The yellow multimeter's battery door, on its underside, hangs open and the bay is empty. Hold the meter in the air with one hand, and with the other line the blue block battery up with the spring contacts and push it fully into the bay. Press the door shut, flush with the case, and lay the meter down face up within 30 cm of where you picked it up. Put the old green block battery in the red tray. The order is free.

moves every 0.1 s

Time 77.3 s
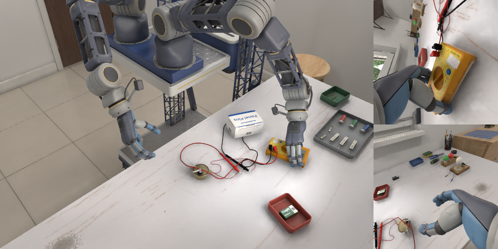C541 R474659412576565507478535409058t512504604i520575605m505575605r491534555e423576499 L586696433533591475548507587066t507501604i517422607m504424605r490423602e540587460

hold
hold
L500499501500500500500
hold
hold
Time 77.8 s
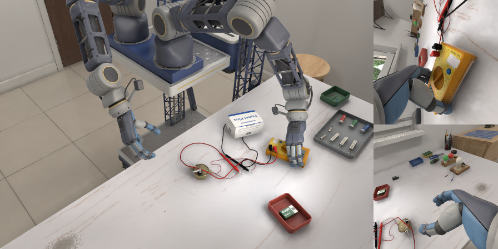C541 R474659412576565507478535409058t512504604i520575605m505575605r491534555e423576499 L586696433533591475548507587066t508501604i517421607m504424605r490423602e541587460

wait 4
L500499501
Lt505465497i499519501
Lt502483501i499509501m500504500r500502500
Lt500501500i501500500m500499500r500499500
Lt500502500i500498500m500498500r500497500
Lt500503500i500497500m500496500r500495500
Lt502505500i500496499m500489500r500492500
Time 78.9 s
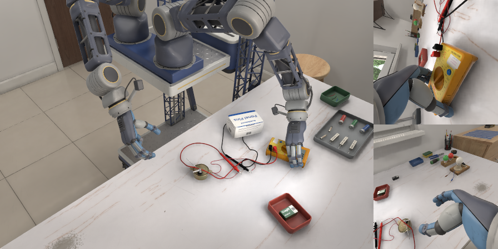C541 R474659412576565507478535409058t512504604i520575605m505575605r491534555e423576499 L586696432533591474548507587075t507507603i517416606m504421605r490419602e541587460

Lt504505500i500495499r500493500
Lt506503500i500494498r500494500
Lt506500500i500494498m499498500
Lt505499500i500498499
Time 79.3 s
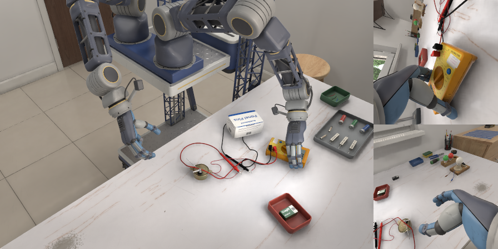C541 R474659412576565507478535409058t512504604i520575605m505575605r491534555e423576499 L586696433533591474548507587080t513511603i518410604m504412605r490412602e541587460

Lt503498501i500501501
Lt499499501i500503501
Li500502501
Lt498499500
L500498501t498500500i500498499m500498500r500498500
